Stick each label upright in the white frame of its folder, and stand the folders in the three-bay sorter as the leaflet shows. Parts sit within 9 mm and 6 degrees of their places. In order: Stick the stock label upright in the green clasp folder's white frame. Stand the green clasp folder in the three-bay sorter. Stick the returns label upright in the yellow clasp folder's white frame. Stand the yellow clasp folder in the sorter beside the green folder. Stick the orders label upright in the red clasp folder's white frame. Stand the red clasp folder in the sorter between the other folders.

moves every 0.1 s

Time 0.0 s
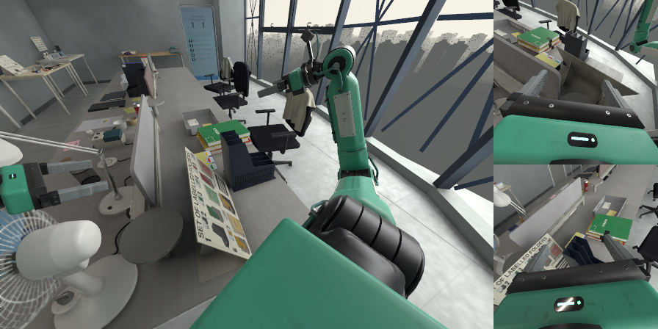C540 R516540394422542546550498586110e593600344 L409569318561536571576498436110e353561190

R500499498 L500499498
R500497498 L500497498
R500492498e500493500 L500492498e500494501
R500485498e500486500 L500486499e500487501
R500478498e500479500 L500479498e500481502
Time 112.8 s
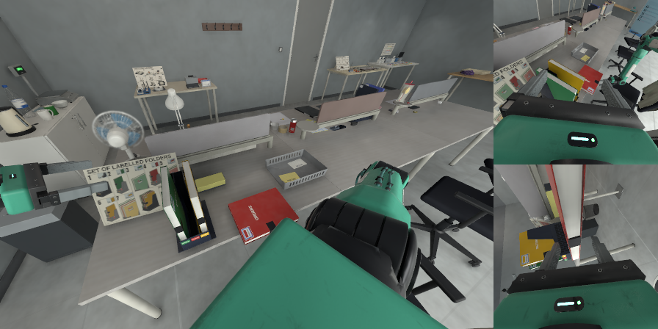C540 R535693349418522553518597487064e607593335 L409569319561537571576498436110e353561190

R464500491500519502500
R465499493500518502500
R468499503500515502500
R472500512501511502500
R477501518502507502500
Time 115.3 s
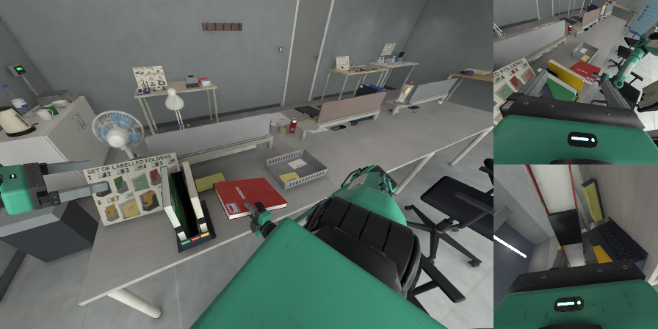C540 R495654359437502578478595479028e602599337 L409569318561536571576498436110e353561190

R472448504504501518500
R473448504503501518500
R474447504503501518500
R475447503502502518500e485516503
R476448502502501518500e482517504
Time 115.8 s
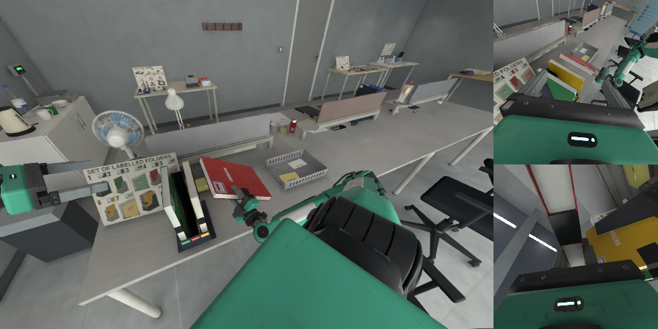C540 R481627362442480579447583482028e597605338 L409569318561537571576498436110e353561190

R476447502502501519500e480520503
R476447502501501518500e477521502
R477447502500501518500e474522502
R478447501500500518500e470523503
R478448500500500518500e466524503
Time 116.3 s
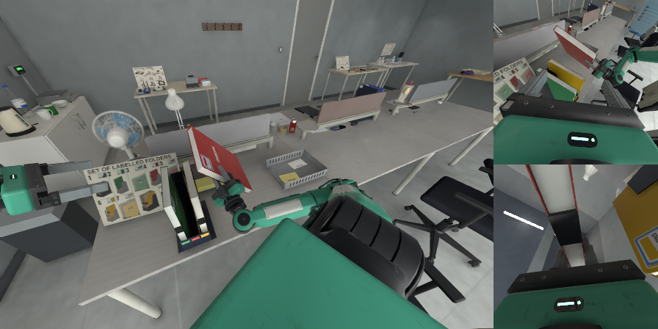C540 R468600364453464581423561482028e585616340 L409569318561536571576498436110e353561190

R478447499500500518500e460524503
R478447498499500518500e454523504
R478448496498500518500e449522504
R478449494497499518500
R478449491496498517500
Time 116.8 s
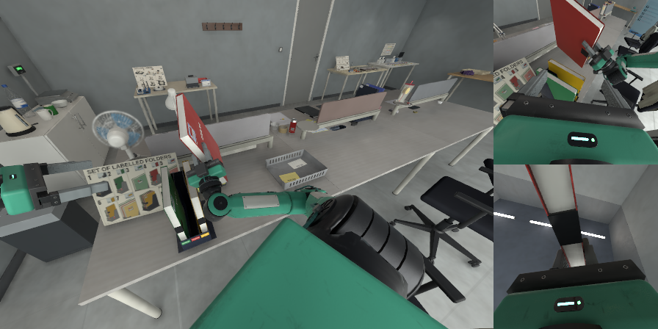C540 R457574363466457584407531479028e560628341 L409569318561536571576498436110e353561189

R477451488495497516500
R476454481494496516500
R476461474492495514500
R477474464489493509500
R479487458489491504500e445505482
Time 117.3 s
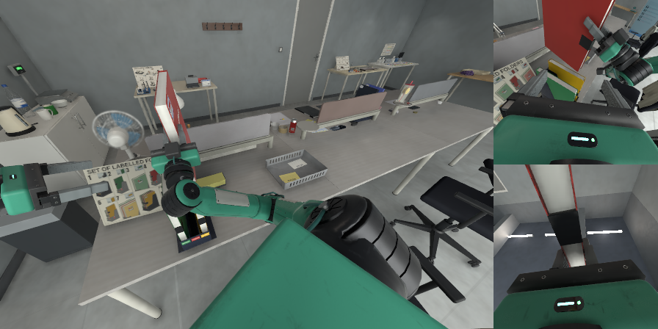C540 R444554352470465589405503469028e523634336 L409569318561536571576498436110e353561189

R485499461492492501500e464505483
R492504471495494499500
R497504485498496499500
R500501496
R501499500
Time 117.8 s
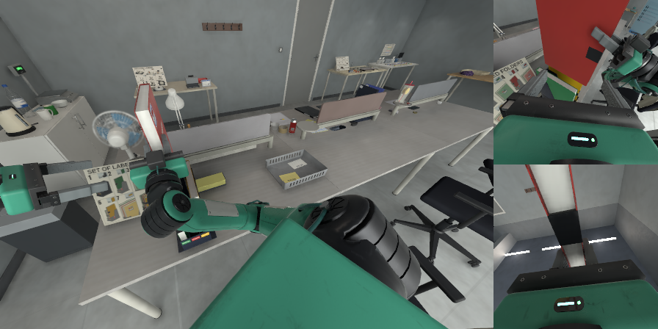C540 R439556340461475589409500459028e512636330 L409569318561536571576498436110e353561190

hold
R501498499502500501500
hold
R502503499
R503511499
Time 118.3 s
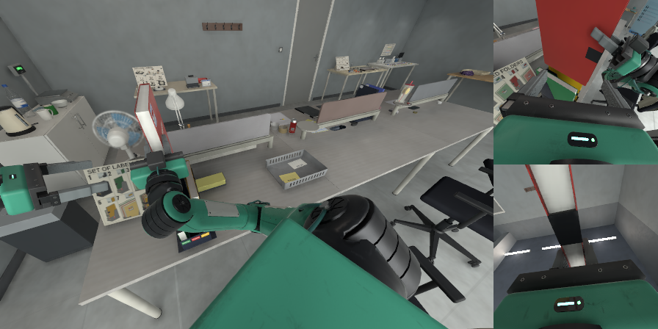C540 R439556340461475588409500460028e513636330 L409569318561536571576498436110e353561190

R504518500
R503521500502500502500
R502523499
R502524498
R502525499
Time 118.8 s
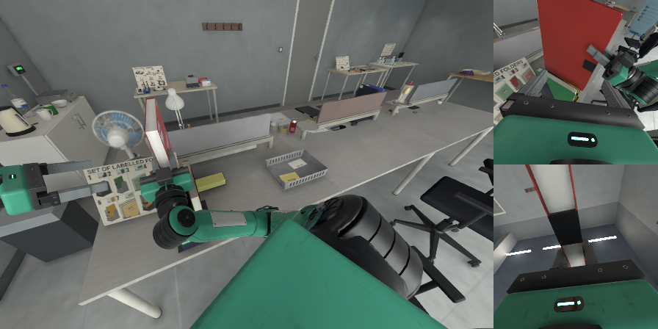C540 R439569340461474588409499460028e524641327 L409569318561536571576498436110e353561190

R502525499
R502525499502501501500
R501526498
R501530498502500501500e521503497
R501536498e524503497
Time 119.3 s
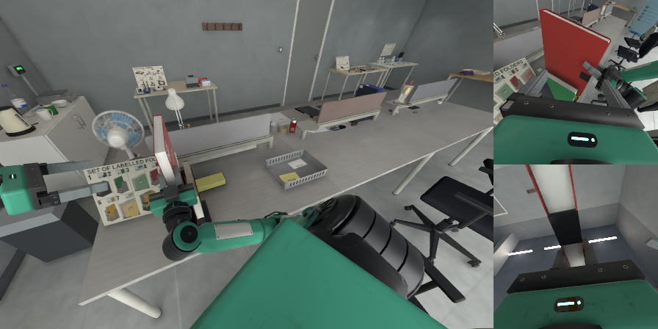C540 R440584340462472588408499460028e534645324 L409569318561536571576498436110e353561190

R502541499502500500500e524503495
R502543499502500500500e522504494
R501539498e517503495
R501532498e512502495
R501521499502500501500e507501497
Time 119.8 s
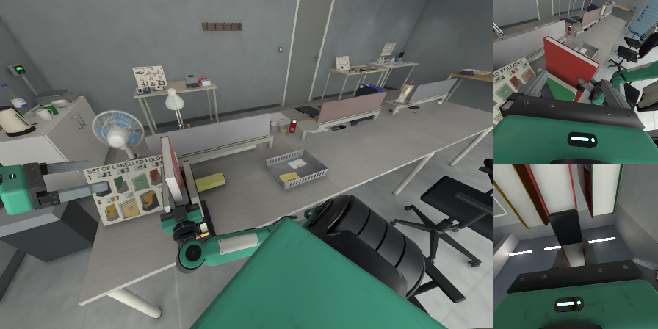C540 R440605339462471588408500460028e545647321 L409569318561536571576498436110e353561190

R501508499e503500499
Re499499501
hold
hold
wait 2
R502497500
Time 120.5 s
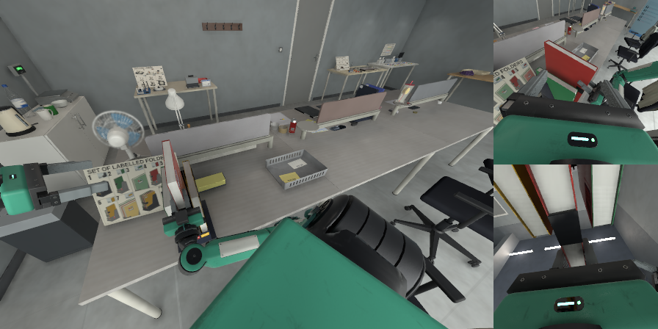C540 R440608340462471588408499460028e546647320 L409569318561536571576498436110e353561190

hold
hold
hold
R498502505502500501500
R495507511
R495512513
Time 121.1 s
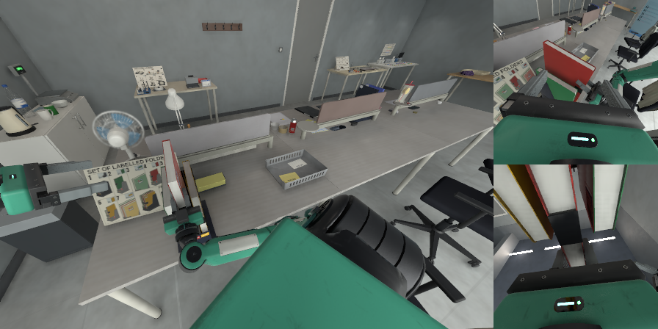C540 R439609342462470587408499460028e546646321 L409569318561536571576498436110e353561190

R496515510
R498521505
R500525501
R500529500e502502497
R500531501501500500500e501502497
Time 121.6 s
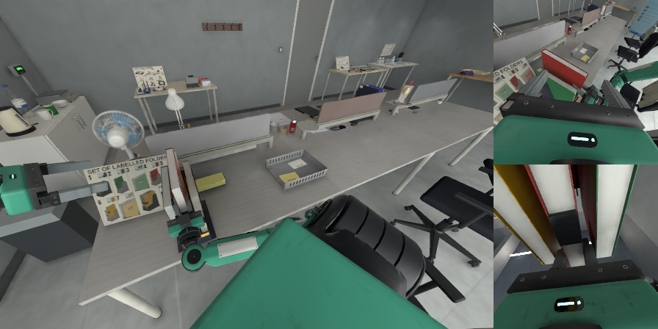C540 R437622345462470588408499460028e548647320 L409569318561536571576498436110e353561190

R500534502500500500500e501502495
R500534502499500500500e500502494
R501527501e499502495
R501518499e499502497
R501512499501500500500e498502498
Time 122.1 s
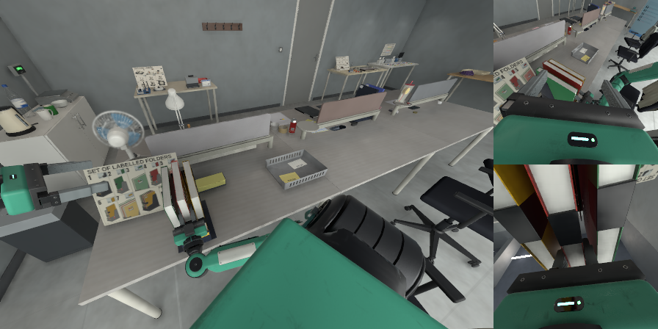C540 R437638346462473588408499460028e549648317 L409569318561536571576498436110e353561190

R501510499e498501498
R501505499e498500499
Re498500500
hold
hold
R501499500
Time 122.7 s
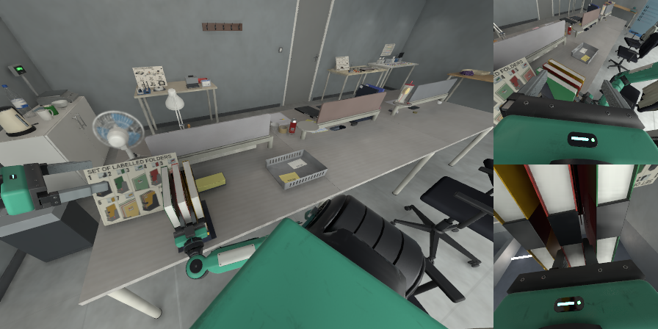C540 R437641346462473588408499460028e549649317 L409569318561536571576498436110e353562190

hold
hold
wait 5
R501498500501500501510
R501499499500500500505
hold
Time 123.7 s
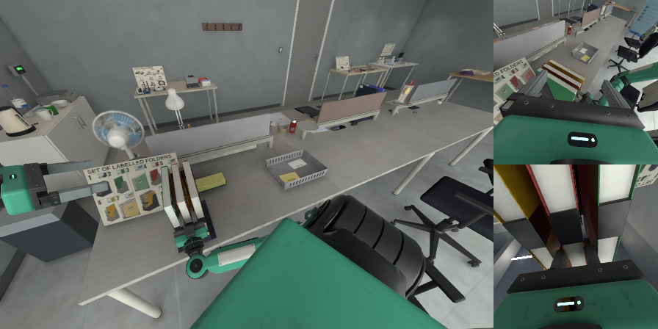C540 R437641346461474589408499460033e549649317 L409569318561536571576498436110e353561190

R505500490
R511502476
R517502464
R519499459e510506484
R519489458501500501500e509505485
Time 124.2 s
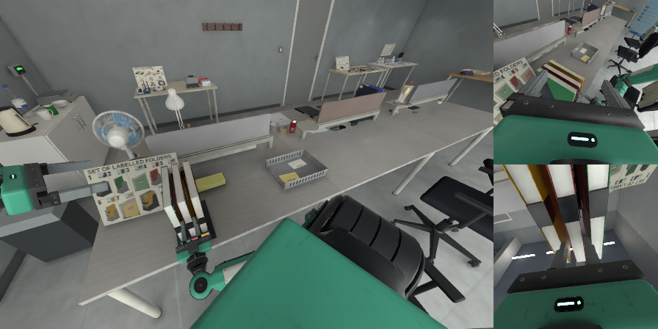C540 R443641331461474588408500460033e553651311 L409569318561536571576498436110e353561190

R518477459e507505486
R516471466e505504488
R513473474e502503491
R508481484
R504492493
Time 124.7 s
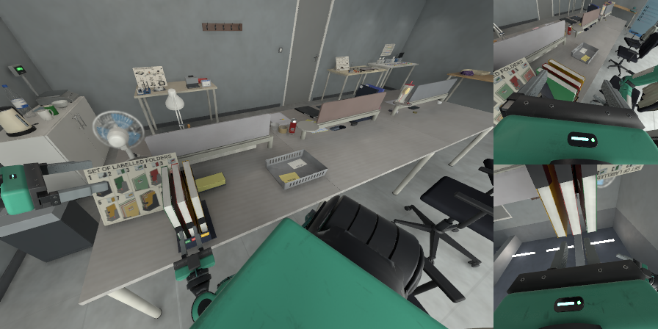C540 R449629317461473588408499460033e556653305 L409569319561536571576498436110e353562190

hold
hold
R501499500
hold
hold
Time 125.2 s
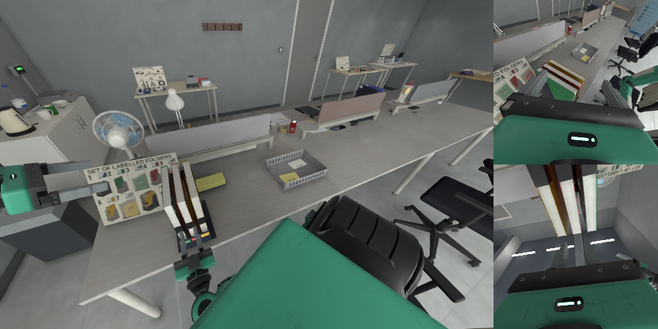C540 R449630317461473588408499460033e556653305 L409569319561536571576498436110e353562190

hold
R501500500
hold
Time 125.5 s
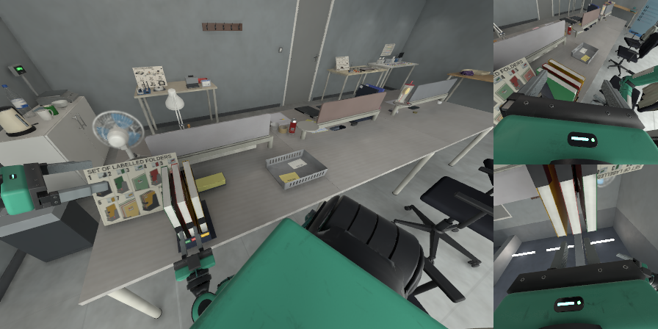C540 R449630317461473588408499460033e556653305 L409569319561536571576498436110e353561190

hold
hold
hold
hold
hold
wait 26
done
